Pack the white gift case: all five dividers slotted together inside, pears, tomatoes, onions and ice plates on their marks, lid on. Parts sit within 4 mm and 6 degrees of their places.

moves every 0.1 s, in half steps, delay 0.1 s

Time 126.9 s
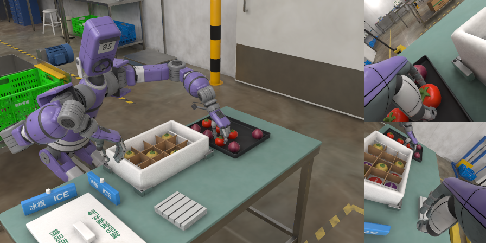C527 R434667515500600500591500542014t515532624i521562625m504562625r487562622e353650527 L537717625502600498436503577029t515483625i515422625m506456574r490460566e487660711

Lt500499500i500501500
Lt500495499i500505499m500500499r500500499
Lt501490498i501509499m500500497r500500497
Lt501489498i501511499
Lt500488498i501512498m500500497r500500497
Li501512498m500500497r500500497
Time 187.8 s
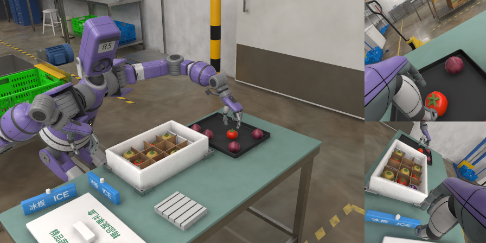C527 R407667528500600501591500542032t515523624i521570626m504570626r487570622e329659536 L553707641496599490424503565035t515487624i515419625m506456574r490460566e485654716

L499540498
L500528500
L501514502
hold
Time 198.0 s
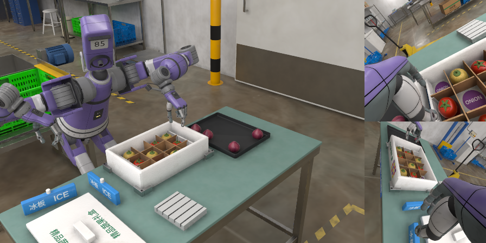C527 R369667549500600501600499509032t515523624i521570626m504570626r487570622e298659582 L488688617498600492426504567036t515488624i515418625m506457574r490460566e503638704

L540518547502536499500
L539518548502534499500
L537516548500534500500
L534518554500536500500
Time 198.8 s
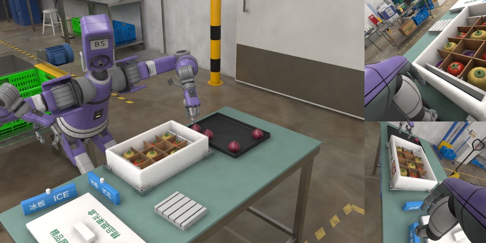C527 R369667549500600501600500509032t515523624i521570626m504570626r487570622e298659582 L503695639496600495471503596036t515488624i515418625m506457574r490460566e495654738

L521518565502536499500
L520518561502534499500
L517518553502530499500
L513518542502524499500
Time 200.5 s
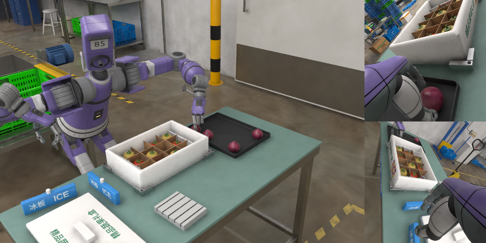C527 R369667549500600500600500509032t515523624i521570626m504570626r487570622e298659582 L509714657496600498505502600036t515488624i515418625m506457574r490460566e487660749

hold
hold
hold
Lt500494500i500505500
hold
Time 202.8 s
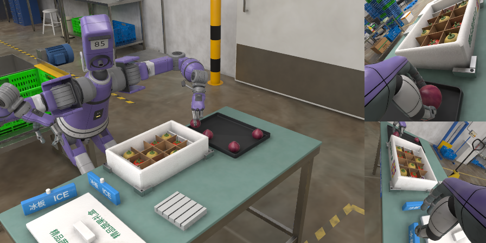C527 R369667549500600501600500509032t515523624i521570626m504570626r487570622e298659582 L509707656496600498504502600026t515482624i515426625m506456564r490458557e487659749

L475418454500476500500
L467438439501468502500
L465462432500464500500
Re500502500 L461480429500462500500e531462444
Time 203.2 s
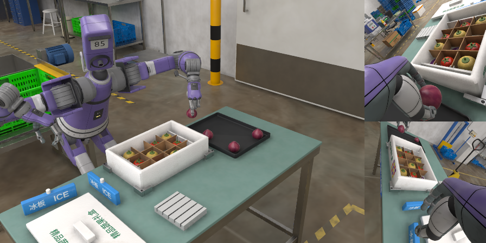C527 R369667549500600500600500509032t515523624i521570626m504570626r487570622e298659582 L504688647496600498487502599026t515482624i515426625m506455563r490457556e492655743

L462496431498462501500e528456441
L462504431498464501500
L461508429498464501500
L462508431500462500500
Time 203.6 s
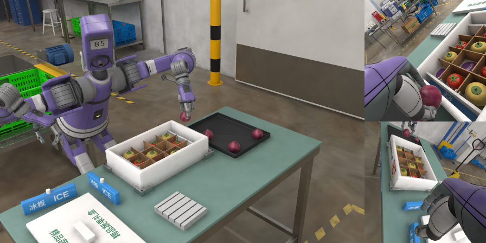C527 R369667549500600500600500509032t515523624i521570626m504570626r487570622e298659581 L497686633497600497463502593026t515482624i515426625m506455563r490457556e499647729

L462508431500462500500
L461508429498462501500e511462390
L461508429498462501500e500462383
Re496496501 L463508433498464501500
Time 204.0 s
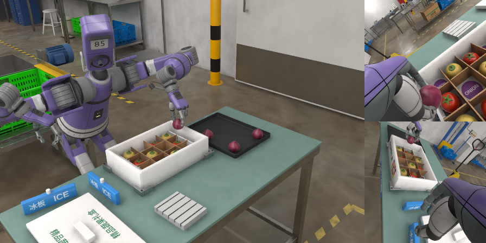C527 R369667549500600500600500509032t515523624i521570626m504570626r487570622e298659581 L488688616498600496437502577026t515482624i515426625m506455563r490457556e503640707

L460508431498464501500t500488498r500499499
L461508429500462500500
L462508431500464500500
L461508429500464500500
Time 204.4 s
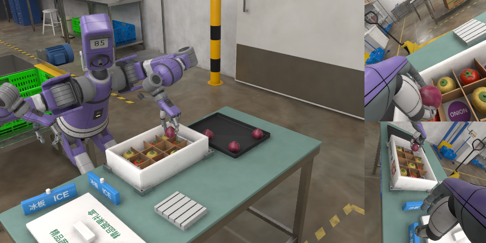C527 R369667549500600500600500509032t515523624i521570626m504570626r487570622e298659582 L480690601499600496418502557026t515482624i515426625m506455563r490457556e500634681

L462508431499464498500
L462508431499462498500e442500400
L461508429498462501500e434500405
L462506431498464501500
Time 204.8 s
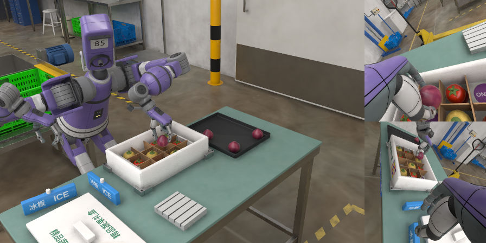C527 R369667549500600500600500509032t515523624i521570626m504570626r487570622e298659582 L471692585500600496405502532026t514482624i515426625m506455563r490456555e489634657

L462506431499466498500
L463506433499466498500
L467508438498468501500e429536432
L473508448498474501500e438540446
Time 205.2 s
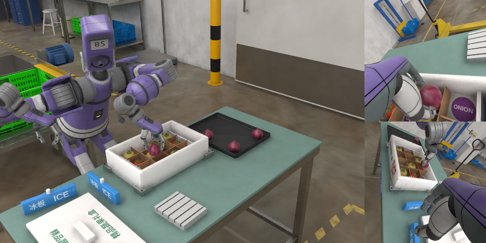C527 R369667549500600500600500509032t515523624i521570626m504570626r487570622e298660581 L463694570502600496400502506026t514482624i515426625m506455563r490456555e474637639

L481516464497480499500e450530463
Re501498502 L491524480499490498500
L497520491500496500500
hold
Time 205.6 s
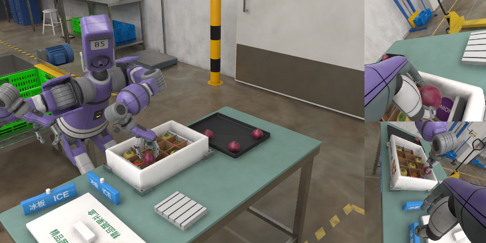C527 R369667549500600501600500509032t515523624i521570626m504570626r487570622e298659581 L459697562502600496400502491026t514482624i515426625m506455563r490456555e463644630

L500502500
hold
hold
Re500502500 L502514499e506520500
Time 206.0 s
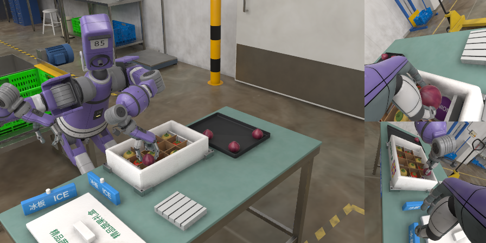C527 R369667549500600501600500509032t515523624i521570626m504570626r487570622e298659582 L459699562502600496401502490026t514482624i515426625m506455563r490456555e462644630

L502530499e508538497
L503540501
L500542500
L498538501
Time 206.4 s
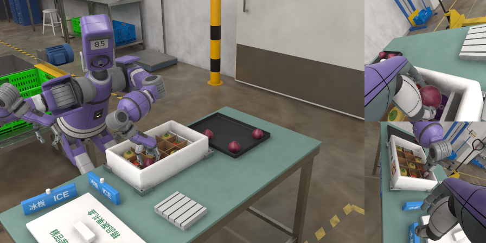C527 R369667549500600501600500509032t515523624i521570626m504570626r487570622e298659582 L459705562502600496401502490026t514482624i515426625m506455563r490456555e463650630

L500534500e504536501
L500526500
L500520500
hold
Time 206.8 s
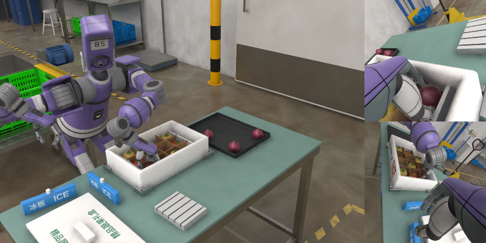C527 R369667549500600501600500509032t515523624i521570626m504570626r487570622e298659582 L459711562502600496401502490026t515481624i515425625m506455563r490456555e464656629

hold
hold
L498506501t500494499i501506499
L498504501t501500500i501500500
L498502501t500501500i500499500
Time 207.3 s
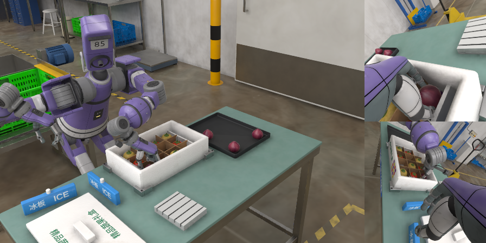C527 R369667549500600500600500509032t515523624i521570626m504570626r487570622e298659582 L459711562501600495401501490026t515481624i515425625m506455563r490456555e464657630

L498498501t500502500i500499500
L499494498t499503500i500499500
L499484498i500499500
L500470500t499504500i500498500
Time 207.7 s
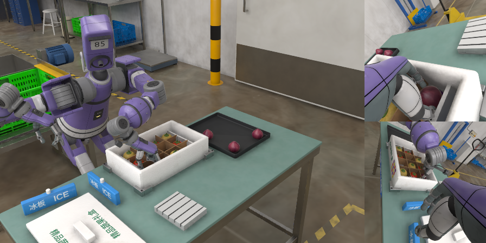C527 R369667549500600501600500509032t515523624i521570626m504570626r487570622e298659582 L459711562502600496401501490027t515481624i514423625m506455563r490456555e464656629

L500458500
L500456500t500501500m500500501r500501501
L500462500m500501506r500502505
L500478500m500502507
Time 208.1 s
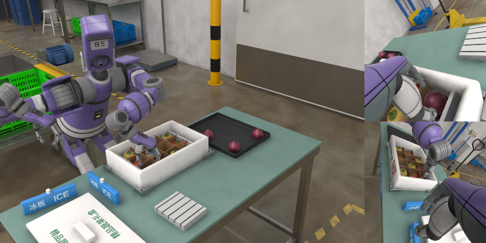C527 R369667549500600500600500509032t515523624i521570626m504570626r487570622e298659582 L459703562502600496401502490032t514485624i514422625m506455563r490457556e464653630

L500494500i501500500m500501507r500501505
Lm500500506r500501505
Lr500501505
L500498500
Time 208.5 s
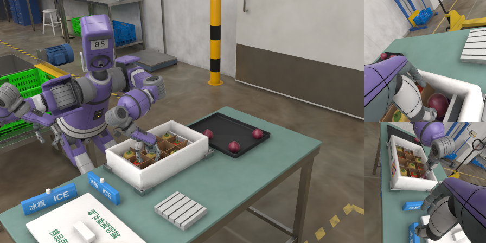C527 R369667549500600500600500509032t515523624i521570626m504570626r487570622e298659582 L459700562502600496401502490031t514485624i515422625m506457571r490459561e464651630

L500482500
L500464500r500500501
L500450500e498470505
Re498500501 L498442501e493460505
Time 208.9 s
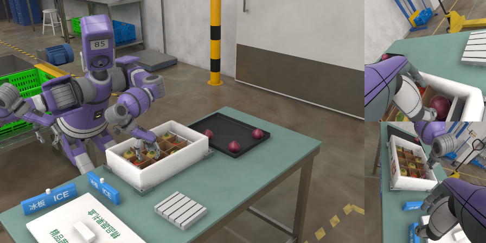C527 R369667549500600501600500509032t515523624i521570626m504570626r487570622e298659581 L459696562502600496400502490031t514485624i515422625m506457574r490460566e463649630

L500446500e491458505
L500452500e488460502
L500464500m500500501e491468505
L500474500e495482504
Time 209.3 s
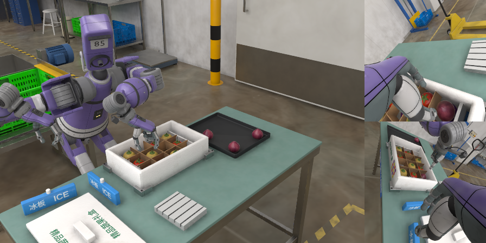C527 R369667549500600500600500509032t515523624i521570626m504570626r487570622e298659582 L459685562502600496400502490031t514485624i515422625m506457574r490460566e462641631

L500486500
hold
hold
hold
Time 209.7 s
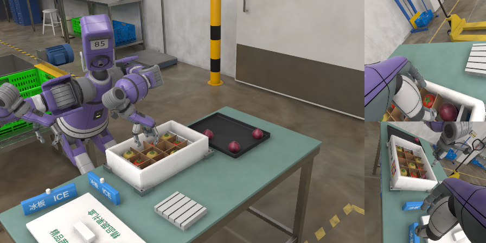C527 R369667549500600500600500509032t515523624i521570626m504570626r487570622e298659582 L459681562502600496400502490031t514485624i515422625m506457575r490460566e461638631

hold
L501502502503504501500
L500504506506508504500
L500508511511512507500
L500510513517518511500
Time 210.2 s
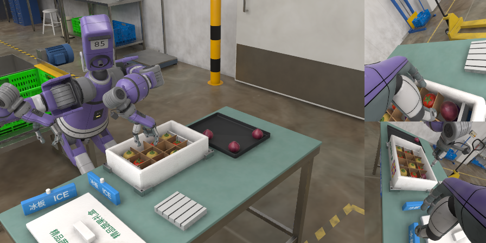C527 R369667549500600500600500509032t515523624i521570626m504570626r487570622e298659582 L459682563500600499400500494031t514485624i515422625m506457575r490460566e462638631

L500512517520526514500
L497514522523532517500e521498511
L497514527527538522500e524500515
L496512531528542524500e528500518
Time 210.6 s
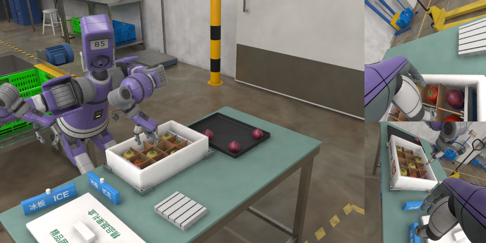C527 R369667549500600501600500509032t515523624i521570626m504570626r487570622e298659582 L458685567490598516402488514031t514485624i515422625m506457575r490460566e465639633

L498514535527548527500e532502518
L498512537528554530500e533506522
Re497494503 L498508541527560533500e537512525
L497506546525566534500e537508525
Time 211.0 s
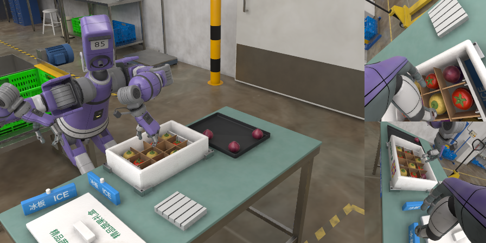C527 R369667549500600500600500509032t515523624i521570626m504570626r487570622e298660581 L457687575482591538415466540031t514485624i515422625m506457575r490460566e472639637

L498502547521568535500e535504526
L501500549518570538500e539512531
L502498548512574540500e540514534
Re501500502 L505498549508576540500e536510536
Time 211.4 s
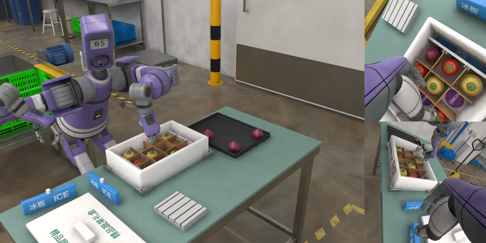C527 R369667549500600501600500509032t515523624i521570626m504570626r487570622e298658582 L457687587486577562463438569031t514485624i515422625m506457575r490460566e480641643

L507496549504578539500e536512536
Re501504497 L508492546498576541500e534508536
L507492544493574541500e533512537
L506494540488572538500e532512535
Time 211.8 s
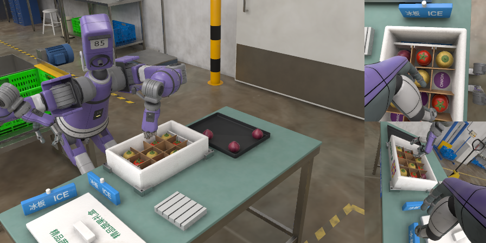C527 R369667549500600501600500509032t515523624i521570626m504570626r487570622e298658582 L459686598501575566525436573031t515485624i515422625m506457575r490460566e488643652

L507492536483570536500e528506537
L507494536481566535500e526508537
L505492532478562533500e524514536
L504492528476558532500e521512535
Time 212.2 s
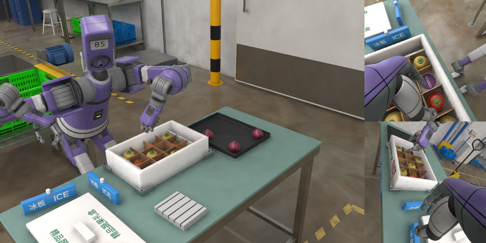C527 R369667549500600501600500509032t515523624i521570626m504570626r487570622e298659582 L460684605510585551573458555031t515485624i515422625m506457575r490460566e494646660

L504492524475552530500e519510534
L502492523473546527500e517506534
Re502502499 L500494519475540524500e515508529
L499494515478534521500e511506526
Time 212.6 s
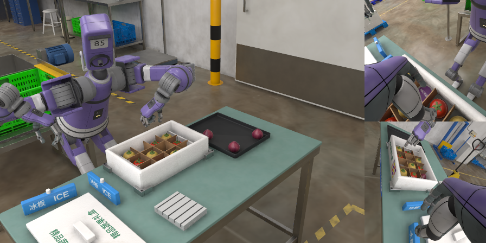C527 R369667549500600501600500509032t515523624i521570626m504570626r487570622e298658582 L461683610507595529595485528031t515485624i515422625m506457575r490460566e499648668

L500496513479530518500e510508522
L500492511481524513500e507502521
L499496509486518509500e505504515
L498496505490512508500e504502511
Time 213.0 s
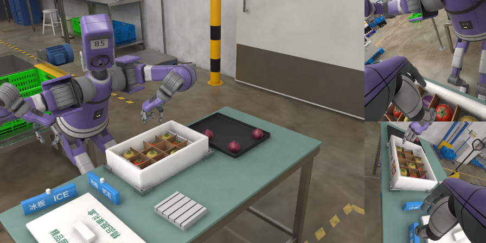C527 R369667549500600500600500509032t515523624i521570626m504570626r487570622e298658582 L460682612499599514600499509031t515485624i515422625m506457575r490460566e501649673

L499500503494508506500
hold
hold
hold
L500518500t501498500i500502500
